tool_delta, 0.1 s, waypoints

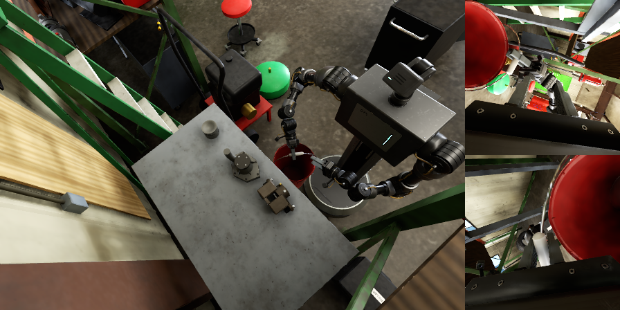R 129 1470 577, 9 57 -81, -6 82 57, 19. L 223 1333 498, -70 25 67, -18 -97 18, 45. Camera 2392, -16 91 39, 98 18 0

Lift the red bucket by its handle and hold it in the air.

R485441503500474482481 L500500500
